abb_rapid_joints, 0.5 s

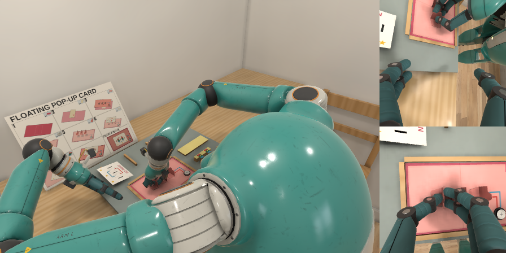R joints 95 16 -84 105 -118 94 17, 385 69 882, 39 -10 -92, 1 -99 12, 0, tips 0 -9 146, 12 9 146, -12 8 147. L joints 56 66 -38 94 -65 96 -134, 400 230 946, -36 -50 -79, -91 0 42, 110, tips 0 65 146, 12 -63 147, -12 -63 147. Torso joints 472. Base. Camera -159 411 1528, 60 -58 -55, -71 -70 -3
T_ROB_R: MoveAbsJ [95.4,16.5,-83.8,104.5,-118.3,94.4,17.1], vmax, fine, tool0;
T_ROB_R: g_MoveTo 0.1;
T_ROB_R: Set_thumb [0.0,-8.6,145.6];
T_ROB_R: Set_index [11.5,9.1,146.4];
T_ROB_R: Set_middle [-11.5,8.1,146.7];
T_ROB_L: MoveAbsJ [56.2,65.7,-37.8,93.9,-64.7,96.4,-134.2], vmax, fine, tool0;
T_ROB_L: g_MoveTo 110.4;
T_ROB_L: Set_thumb [0.0,64.6,145.7];
T_ROB_L: Set_index [11.5,-62.7,146.7];
T_ROB_L: Set_middle [-11.5,-63.0,146.5];
Set_torso [472.4];
Set_base [0.0,0.0,0.0];

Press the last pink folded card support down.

T_ROB_R: MoveAbsJ [95.5,15.8,-83.7,103.1,-117.0,94.9,16.2], vmax, fine, tool0;
T_ROB_R: g_MoveTo 6.6;
T_ROB_R: Set_thumb [0.0,-11.6,145.6];
T_ROB_R: Set_index [11.5,11.7,146.4];
T_ROB_R: Set_middle [-11.5,11.2,146.8];
T_ROB_L: g_MoveTo 110.3;
T_ROB_L: Set_thumb [0.0,64.7,145.7];
T_ROB_L: Set_index [11.5,-63.1,146.6];
T_ROB_L: Set_middle [-11.5,-62.3,146.7];
Set_base [-0.2,0.0,0.0];
